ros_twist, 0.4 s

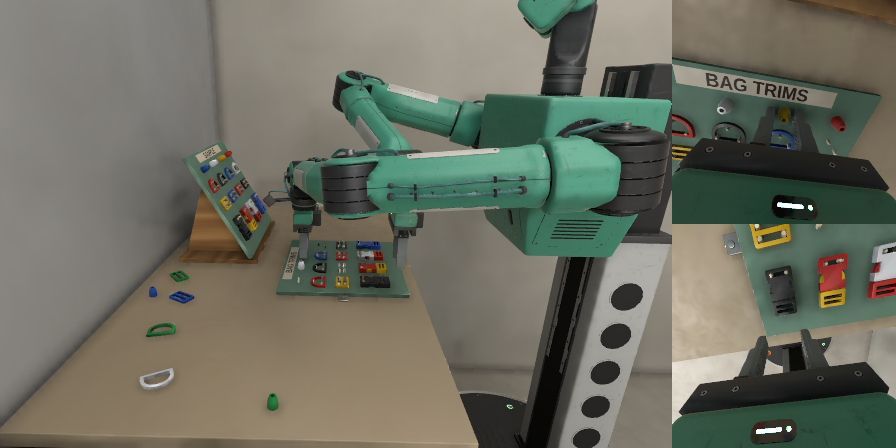R 349 2 82, -1 0 -100, -1 -100 0, 45. L 578 -157 26, 0 0 -100, 0 -100 0, 26. Base. Camera 493 850 453, 0 -95 -33, -100 -1 2

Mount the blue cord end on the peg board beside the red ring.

right_twist: {linear: {x: 0.000, y: 0.000, z: 0.000}, angular: {x: 0.00, y: 0.00, z: 0.00}}
right_gripper: {position: 0.045}
left_twist: {linear: {x: 0.053, y: 0.092, z: 0.100}, angular: {x: 0.00, y: 0.00, z: 0.00}}
left_gripper: {position: 0.026}
cmd_vel: {linear: {x: 0.000, y: 0.000}, angular: {z: 0.000}}
